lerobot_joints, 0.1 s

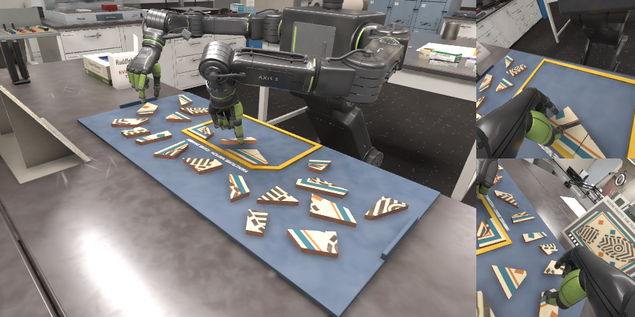R joints 88 53 -80 96 80 -62 15, 562 -215 84, 0 1 -100, 87 49 1, 31, tips 15 15 125, 14 79 125, 6 44 74, -10 40 66, -21 38 59. L joints 86 23 -82 69 113 -98 -66, 476 103 44, -11 29 -95, 50 84 20, 12, tips 15 -28 124, 15 -67 125, 7 -44 66, -10 -42 59, -21 -41 54. Torso joints 405. Base. Camera 951 663 399, -56 -66 -49, -77 63 2
{"right_j1.pos": 87.7, "right_j2.pos": 52.9, "right_j3.pos": -80.0, "right_j4.pos": 95.6, "right_j5.pos": 80.4, "right_j6.pos": -61.8, "right_j7.pos": 14.9, "right_grip.pos": 33, "right_thumb_x.pos": 14.8, "right_thumb_y.pos": 15.0, "right_thumb_z.pos": 124.7, "right_index_x.pos": 14.5, "right_index_y.pos": 78.9, "right_index_z.pos": 125.5, "right_middle_x.pos": 6.0, "right_middle_y.pos": 43.6, "right_middle_z.pos": 74.0, "right_ring_x.pos": -9.5, "right_ring_y.pos": 39.9, "right_ring_z.pos": 65.7, "right_little_x.pos": -21.2, "right_little_y.pos": 38.5, "right_little_z.pos": 59.2, "left_j1.pos": 86.4, "left_j2.pos": 22.5, "left_j3.pos": -82.3, "left_j4.pos": 68.6, "left_j5.pos": 112.7, "left_j6.pos": -98.4, "left_j7.pos": -66.1, "left_grip.pos": 13, "left_thumb_x.pos": 15.4, "left_thumb_y.pos": -28.1, "left_thumb_z.pos": 124.2, "left_index_x.pos": 15.1, "left_index_y.pos": -66.5, "left_index_z.pos": 125.4, "left_middle_x.pos": 6.7, "left_middle_y.pos": -44.0, "left_middle_z.pos": 65.7, "left_ring_x.pos": -10.0, "left_ring_y.pos": -41.9, "left_ring_z.pos": 59.2, "left_little_x.pos": -21.3, "left_little_y.pos": -40.8, "left_little_z.pos": 53.6, "t1.pos": 405.0, "forward.pos": 0.0, "left.pos": 0.0, "turn_left.pos": 0.0}

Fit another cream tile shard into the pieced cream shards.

{"right_j1.pos": 87.7, "right_j2.pos": 52.9, "right_j3.pos": -80.0, "right_j4.pos": 95.6, "right_j5.pos": 80.4, "right_j6.pos": -61.8, "right_j7.pos": 15.0, "right_grip.pos": 33, "right_thumb_x.pos": 15.0, "right_thumb_y.pos": 15.1, "right_thumb_z.pos": 124.7, "right_index_x.pos": 14.4, "right_index_y.pos": 79.0, "right_index_z.pos": 125.5, "right_middle_x.pos": 6.0, "right_middle_y.pos": 43.7, "right_middle_z.pos": 73.5, "right_ring_x.pos": -9.6, "right_ring_y.pos": 39.9, "right_ring_z.pos": 65.6, "right_little_x.pos": -20.8, "right_little_y.pos": 38.5, "right_little_z.pos": 58.5, "left_j1.pos": 85.8, "left_j2.pos": 22.1, "left_j3.pos": -82.4, "left_j4.pos": 67.7, "left_j5.pos": 112.6, "left_j6.pos": -98.5, "left_j7.pos": -66.7, "left_grip.pos": 0, "left_thumb_x.pos": 15.9, "left_thumb_y.pos": -33.4, "left_thumb_z.pos": 123.1, "left_index_x.pos": 15.3, "left_index_y.pos": -61.1, "left_index_z.pos": 124.2, "left_middle_x.pos": 6.7, "left_middle_y.pos": -44.1, "left_middle_z.pos": 65.3, "left_ring_x.pos": -10.1, "left_ring_y.pos": -42.1, "left_ring_z.pos": 58.5, "left_little_x.pos": -21.3, "left_little_y.pos": -40.8, "left_little_z.pos": 53.4, "t1.pos": 405.0, "forward.pos": 0.1, "left.pos": 0.0, "turn_left.pos": 0.0}
